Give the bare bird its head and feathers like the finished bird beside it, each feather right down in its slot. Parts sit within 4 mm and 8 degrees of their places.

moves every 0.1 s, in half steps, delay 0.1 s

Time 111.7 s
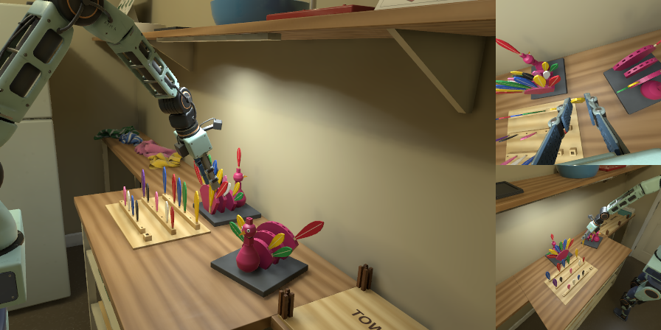C516 R478593529529588538557516420030e418479444

R590486435513492509500
R593484434515492510500
R592486436515492510500
R592486436513492509500
R594488437513492509500
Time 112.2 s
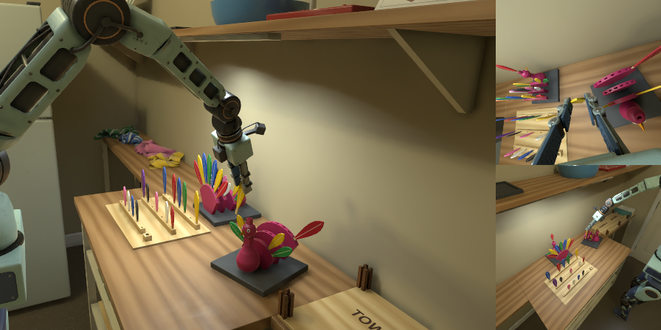C516 R502589511518584551561531427030e439487418

R594490437513492509500
R592492440512494508500
R596494441510494507500e550578461
R592500448510496507500
R583514454507496504500
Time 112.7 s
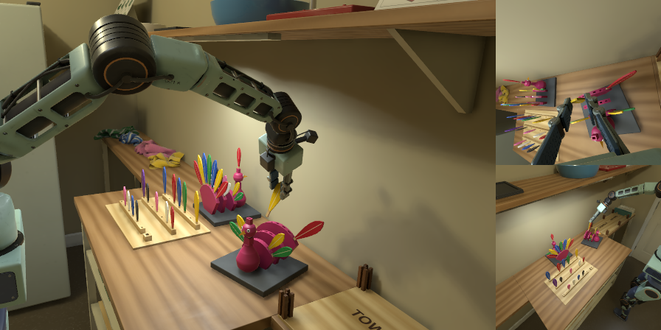C516 R527586494507579561563544436030e454505403

R563522469506498502500
R540522483
R523520491
R510514495
R504510498
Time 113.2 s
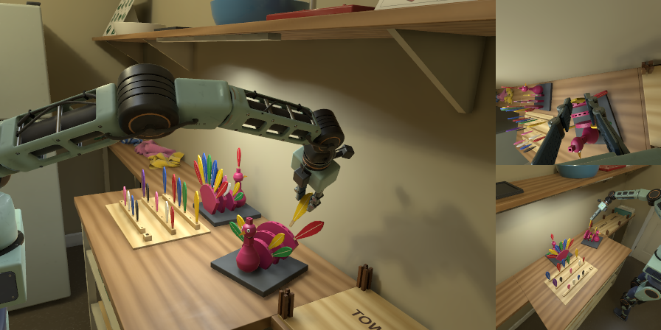C516 R542591486504576564563548439030e462521403

hold
hold
hold
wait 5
R499504502499500502500
R498506503
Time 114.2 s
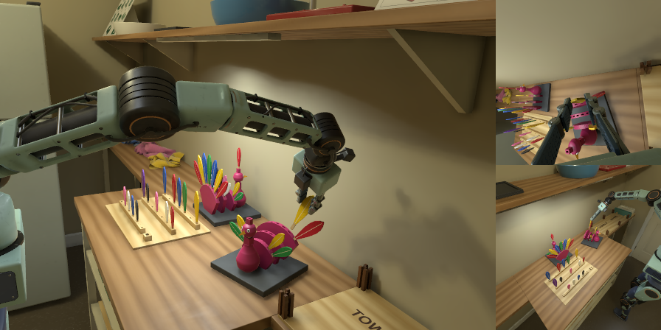C516 R542592486504577564563548439030e462521403

R497508505
R495508504
R495510504
R498510503
R498510503
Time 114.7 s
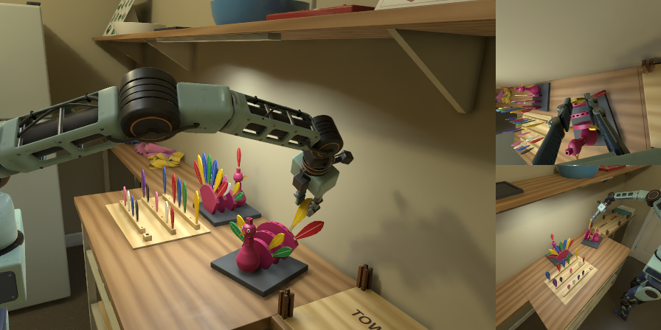C516 R541594487504577564563548439030e462521404

R495510504
R495508504
R498508503
R498508503
R498510503
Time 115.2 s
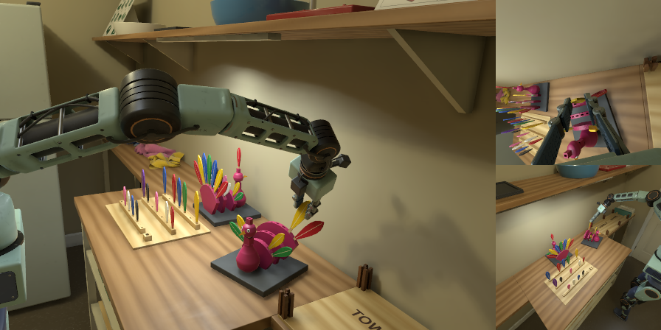C516 R540597488504577564563548439030e462522404

R496508502
R495508504
R495510504
R498508503
hold
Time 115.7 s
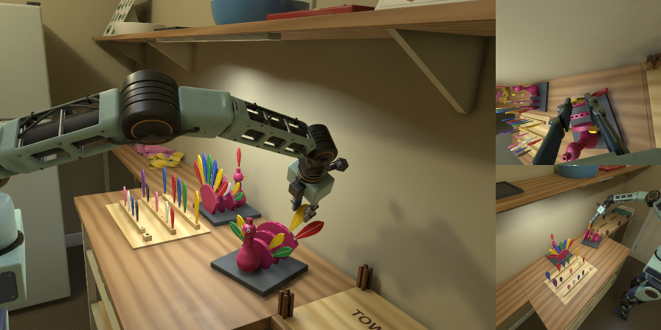C516 R539599489504577564563548439030e462522403

hold
R500500500
hold
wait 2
R500500500500500500510
R500500500500500500506
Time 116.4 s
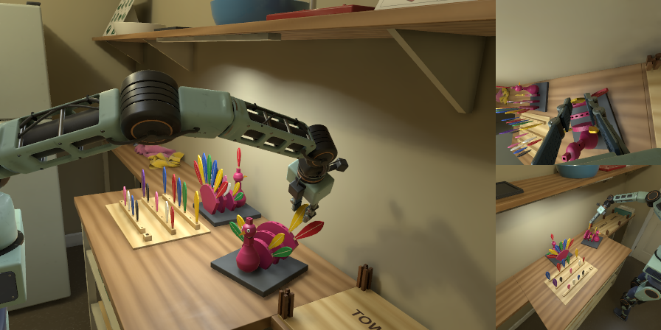C516 R539599489504577564563548439030e462522403

hold
R502500501
R503498499
R502492497
R507482493
